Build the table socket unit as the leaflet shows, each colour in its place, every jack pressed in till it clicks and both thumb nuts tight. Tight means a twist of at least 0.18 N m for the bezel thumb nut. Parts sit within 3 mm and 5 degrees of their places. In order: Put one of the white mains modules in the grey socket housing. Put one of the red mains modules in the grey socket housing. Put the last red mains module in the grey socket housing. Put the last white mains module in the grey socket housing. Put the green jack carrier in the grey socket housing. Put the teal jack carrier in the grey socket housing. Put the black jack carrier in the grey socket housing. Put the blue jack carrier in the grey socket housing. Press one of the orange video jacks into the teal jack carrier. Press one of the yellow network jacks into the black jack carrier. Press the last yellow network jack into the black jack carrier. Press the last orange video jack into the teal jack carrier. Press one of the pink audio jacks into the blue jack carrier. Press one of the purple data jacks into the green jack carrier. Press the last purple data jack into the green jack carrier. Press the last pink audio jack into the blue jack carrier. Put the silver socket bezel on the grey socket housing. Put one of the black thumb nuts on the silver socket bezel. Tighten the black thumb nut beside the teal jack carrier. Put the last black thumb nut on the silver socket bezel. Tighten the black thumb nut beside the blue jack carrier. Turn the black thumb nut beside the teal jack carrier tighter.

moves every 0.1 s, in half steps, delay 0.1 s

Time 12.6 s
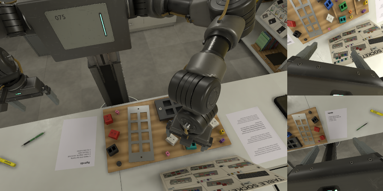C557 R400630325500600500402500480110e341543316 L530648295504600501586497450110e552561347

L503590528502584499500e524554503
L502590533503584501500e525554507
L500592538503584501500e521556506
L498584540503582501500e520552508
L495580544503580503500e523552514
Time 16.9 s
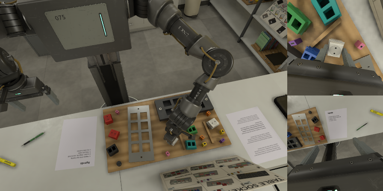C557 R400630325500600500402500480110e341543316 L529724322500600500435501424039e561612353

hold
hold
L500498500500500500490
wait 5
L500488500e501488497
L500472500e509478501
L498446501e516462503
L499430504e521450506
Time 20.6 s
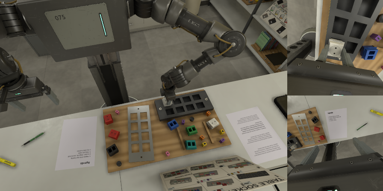C557 R400629325500600500402500480110e341543316 L527717379500600500520500402039e581615383

L498524501
L498518501
L498510501
L498506501
hold
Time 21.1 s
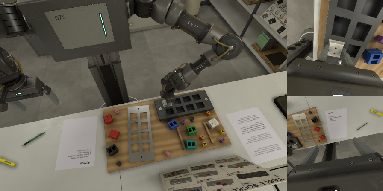C557 R400629325500600500402500480110e341543316 L527723380500600500520500402039e580618384

hold
L498504501500498500515
L498504501500500500509
L498504501500500500500
hold
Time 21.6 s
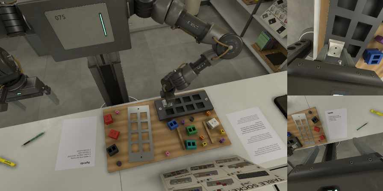C557 R400630325500600500402500480110e341543316 L526723380500600500520500402048e580619384

L500492500
L500482500
L495466497500502500506
L486452496500506500500
L463454489500516500500e477484440
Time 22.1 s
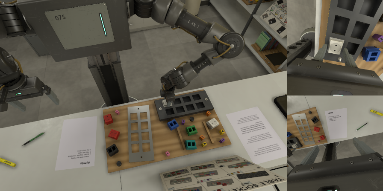C557 R400629325500600500402500480110e341543316 L525717379500600500518500402054e580616382

L433470482500530500500e443502401
L407486473500542500500
L391494468500548500500
L382500467499552498500
L378500468499554498500
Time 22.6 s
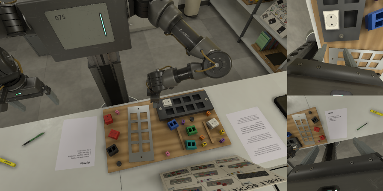C557 R400630324500600500402500480110e341543316 L504713373499600500486500401054e564618359

L379500470502554499500e348512406
L381500469500554500500e354502425
L380500467500552500500e362500444
L382498467500552500500
L380498467500554500500
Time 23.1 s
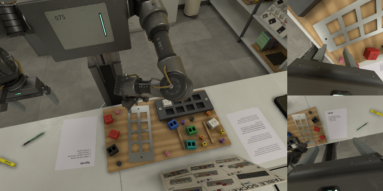C557 R400630325500600500402500480110e341543316 L469713364500600500437500422054e518622334

L380500467500554500500
L385504470500550500500
L394512471498546501500
L415520477499538503500
L443522485501526502500
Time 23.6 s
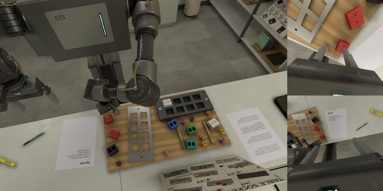C557 R399630325500600500402500480110e341543316 L441715356500600500410500457054e491622332

L472516492500514500500
L491508497
hold
hold
hold
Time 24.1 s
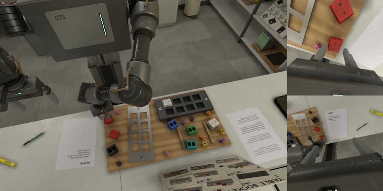C557 R400629325500600500402500480110e341543316 L437717355501600500407501463054e487623333

hold
L500512500e500502500
L500522500e499510504
L501526502e502514506
L503524501
L500520500
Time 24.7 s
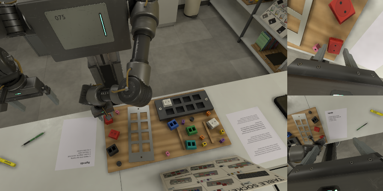C557 R400630325500600500402500480110e341543316 L437722355500600500407500463054e487626334

L500512500
L500506500
L500502500
hold
L500500500501500502478
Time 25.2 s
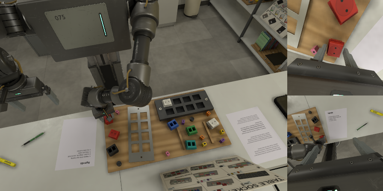C557 R400630325500600500402500480110e341543316 L437724355500600500407500463054e487627335

hold
hold
hold
hold
hold
L501484502500500500490
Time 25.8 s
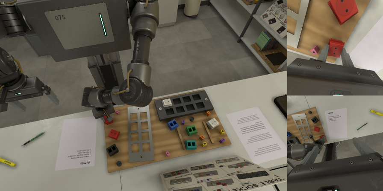C557 R400630325500600500402500480110e341543316 L437724355500600500407500462039e488627335

L501466502
L500442500
L504424501499498498500
L525428507499492498500
L549448514500482500500e532450481
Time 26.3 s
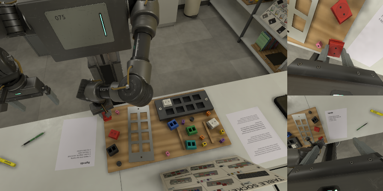C557 R400630325500600500402500480110e341543316 L438711355500600500408500461039e488620332

L585472521500468500500e558458484
L610492530502460499500e584482494
L627500535502454499500e609502505
L631500534502452499500e620502514
L629500534500452500500
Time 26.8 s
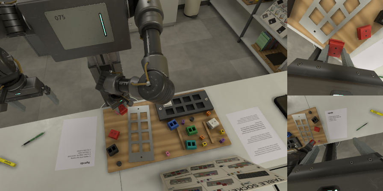C557 R400629325500600500402500480110e341543316 L463706362500600500425500434039e506613329

L629500534500450500500
L627500535502450499500e651508558
L629500534502452499500
L631502536499452498500
L629502536499452498500
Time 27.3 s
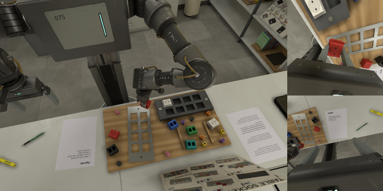C557 R400630324500600500402500480110e341543316 L497706371500600500462500407039e545614342

L629500536500452500500
L627498535500452500500
L622500532500454500500
L615504530500456500500
L592518525497464499500
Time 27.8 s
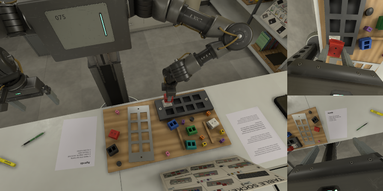C557 R400629325500600500402500480110e341543316 L534706381500600500509501400039e587605391

L562534518497476499500
L532538509500488500500
L511532501
L501518497
hold
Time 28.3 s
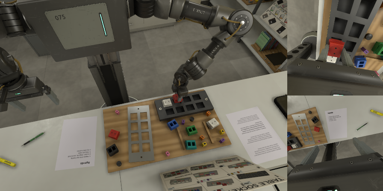C557 R400630325500600500402500480110e341543316 L542714383500600500520500402039e589606402

hold
hold
hold
L500504500
L500510500
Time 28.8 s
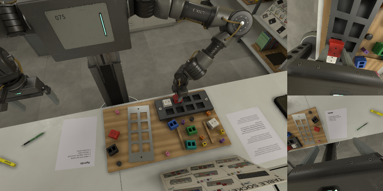C557 R400630325500600500402500480110e341543316 L542714383500600500520500402039e589606402

L498516501
L500518500
L500522500
L500526500
L500524500
